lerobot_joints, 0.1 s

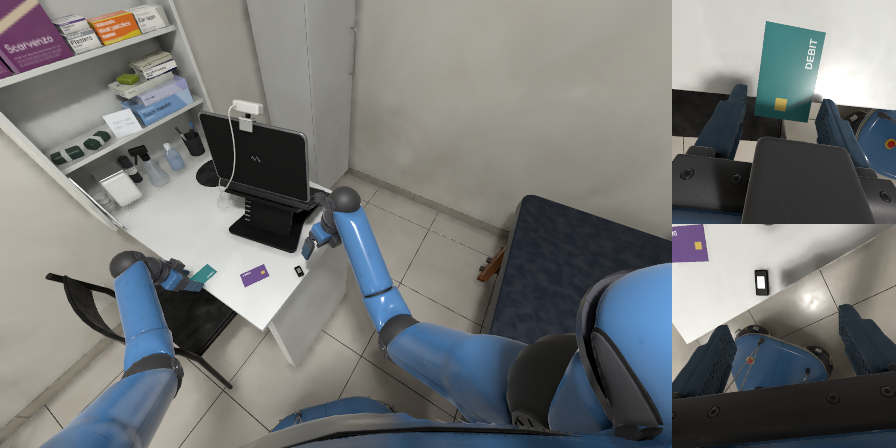R joints -11 20 98 14 -106 171, 562 -70 147, 15 27 -95, 44 -88 -18, 94. L joints 22 26 65 20 -84 -72, 609 350 22, 24 -27 -93, -75 -66 0, 66. Torso joints 671. Camera 105 -17 824, 61 -14 -78, -22 -98 0
{"right_j1.pos": -10.7, "right_j2.pos": 20.3, "right_j3.pos": 98.3, "right_j4.pos": 14.5, "right_j5.pos": -106.5, "right_j6.pos": 171.3, "right_grip.pos": 100, "left_j1.pos": 22.5, "left_j2.pos": 26.5, "left_j3.pos": 64.8, "left_j4.pos": 20.4, "left_j5.pos": -84.3, "left_j6.pos": -72.2, "left_grip.pos": 70, "t1.pos": 670.9}

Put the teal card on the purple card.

{"right_j1.pos": -11.4, "right_j2.pos": 20.0, "right_j3.pos": 98.0, "right_j4.pos": 13.7, "right_j5.pos": -105.5, "right_j6.pos": 164.6, "right_grip.pos": 57, "left_j1.pos": 22.3, "left_j2.pos": 26.5, "left_j3.pos": 63.5, "left_j4.pos": 20.4, "left_j5.pos": -82.8, "left_j6.pos": -72.1, "left_grip.pos": 70, "t1.pos": 670.9}
